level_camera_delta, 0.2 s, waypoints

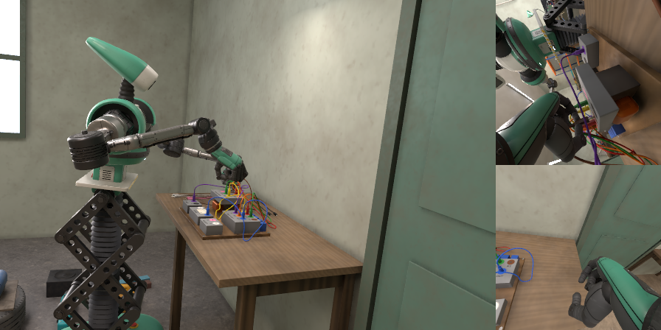R -32 277 1304, 3 95 30, 99 1 -12, 10, tips 17 29 106, 17 65 108, 7 43 74, -10 40 66, -21 39 59. L -24 406 1845, 50 36 -79, 84 3 55, 0, tips 18 -36 106, 19 -56 108, 6 -45 62, -10 -44 55, -22 -42 50. Base. Camera 545, 2 16 99, 100 -9 0

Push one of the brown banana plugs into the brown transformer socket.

R500500500500500500501t500499500i500500500m500500500l499500499 L500497500t502491495i502511493m500500499r500500500l500500499 B500500500
